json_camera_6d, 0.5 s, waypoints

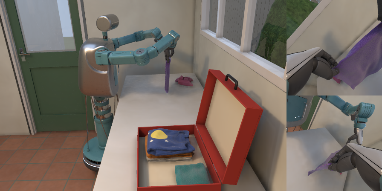R 187 -265 1797, 5 92 38, -16 -37 92, 0, tips 15 39 126, 23 50 125, 5 51 126. L 214 -333 1999, 4 93 38, -100 1 8, 2, tips 16 -41 122, 21 -58 125, 5 -59 125. Base. Camera 749, -5 -92 -38
{"right": {"position": [0.187, -0.265, 1.797], "rotation": [-0.987, 0.102, -0.126, -0.155, -0.372, 0.915], "gripper": 0.000, "thumb": [0.015, 0.039, 0.126], "index": [0.023, 0.050, 0.125], "middle": [0.005, 0.051, 0.126]}, "left": {"position": [0.214, -0.333, 1.999], "rotation": [-0.069, 0.379, -0.923, -0.997, 0.014, 0.080], "gripper": 0.002, "thumb": [0.016, -0.041, 0.122], "index": [0.021, -0.058, 0.125], "middle": [0.005, -0.059, 0.125]}, "base": [0.000, 0.000, 0.000]}

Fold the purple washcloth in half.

{"right": {"position": [0.210, -0.272, 1.764], "rotation": [-0.966, 0.137, -0.219, -0.254, -0.354, 0.900], "gripper": 0.000, "thumb": [0.018, 0.067, 0.114], "index": [0.019, 0.033, 0.118], "middle": [0.005, 0.043, 0.121]}, "left": {"position": [0.210, -0.341, 1.974], "rotation": [0.001, 0.381, -0.924, -0.999, 0.044, 0.017], "gripper": 0.000, "thumb": [0.018, -0.057, 0.115], "index": [0.020, -0.044, 0.119], "middle": [0.005, -0.051, 0.122]}, "base": [0.000, 0.000, 0.000]}
